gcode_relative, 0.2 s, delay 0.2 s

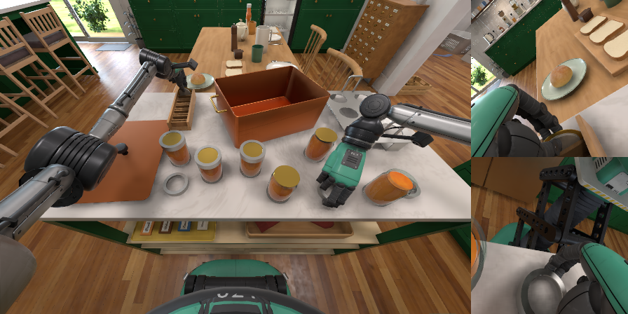R 344 -266 14, -1 0 -100, -87 49 1, 66, tips 15 4 124, 23 87 125, 6 85 125, -10 40 66, -21 39 59. L 797 226 65, 26 1 -96, -96 -6 -26, 1, tips 15 -39 124, 24 -54 126, 6 -55 125, -10 -40 66, -21 -39 59. Base. Head 0 43. Camera 150 0 416, 61 0 -79, 0 -100 0

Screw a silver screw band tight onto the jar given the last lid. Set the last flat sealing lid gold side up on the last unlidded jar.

T1 G91 G1 X0.3 Y0.0 Z14.2 A0.0 B0.0 C0.0 S48.2
T1 M100 (thumb) 0.9 1.2 -1.0
T1 M100 (index) -0.6 -2.4 0.0
T1 M100 (middle) 0.0 -0.7 -1.0
T1 M100 (ring) 0.0 0.0 -1.7
T1 M100 (little) 0.1 1.0 -1.2
T2 G91 G1 X-0.6 Y0.1 Z16.5 A0.0 B0.0 C0.0 S0.1
T2 M100 (index) -0.4 1.0 0.2
T2 M100 (middle) -0.6 1.1 0.5
T2 M100 (ring) 0.0 0.1 -2.6
T2 M100 (little) 0.0 -1.0 -1.8
